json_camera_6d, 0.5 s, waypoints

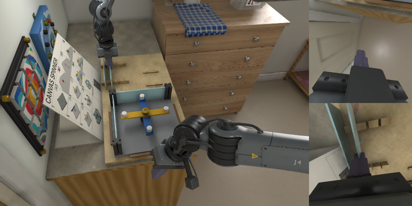R -228 -187 1089, -4 67 75, 98 -12 15, 3. L 4 207 630, -40 66 64, 89 14 43, 0. Base. Camera 1572, 4 -67 -74
{"right": {"position": [-0.228, -0.187, 1.089], "rotation": [-0.189, -0.737, 0.649, 0.981, -0.118, 0.152], "gripper": 0.003}, "left": {"position": [0.004, 0.207, 0.630], "rotation": [-0.194, -0.739, 0.645, 0.895, 0.136, 0.425], "gripper": 0.000}, "base": [0.000, 0.000, 0.000]}

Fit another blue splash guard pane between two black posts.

{"right": {"position": [-0.214, -0.225, 1.031], "rotation": [-0.189, -0.737, 0.649, 0.981, -0.118, 0.152], "gripper": 0.000}, "left": {"position": [0.004, 0.207, 0.630], "rotation": [-0.194, -0.740, 0.644, 0.895, 0.136, 0.426], "gripper": 0.000}, "base": [0.000, 0.000, 0.000]}
